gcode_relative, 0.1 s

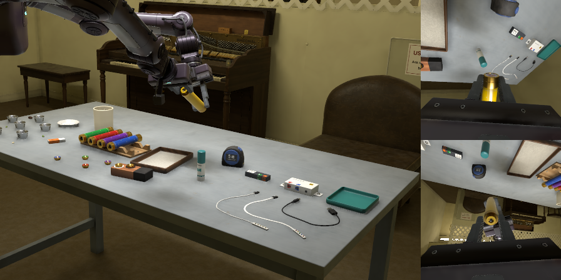R 556 -32 295, 55 66 -52, -82 54 -19, 29. L 638 70 221, 8 -54 -84, 84 -42 35, 29. Camera 204 -1439 578, 28 91 -29, 96 -29 3

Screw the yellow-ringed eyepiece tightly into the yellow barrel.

T1 G91 G1 X0.3 Y-0.6 Z0.1 A-0.2 B-0.2 C0.1 S0.5
T2 G91 G1 X0.0 Y0.0 Z0.0 A0.0 B0.0 C0.0 S0.4
